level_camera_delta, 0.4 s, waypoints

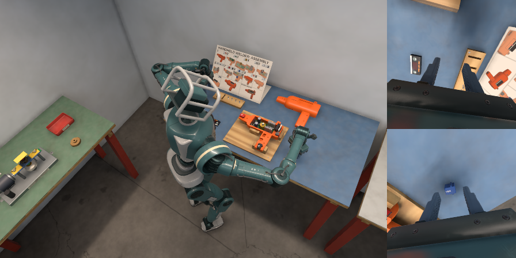R 424 1419 831, 0 100 0, 45 0 -90, 48. L -66 1315 1312, 0 100 0, 55 0 83, 47. Base. Camera 1471, -10 80 60, 99 12 0

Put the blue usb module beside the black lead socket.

R498500503500500500500 L500500500 B500500500
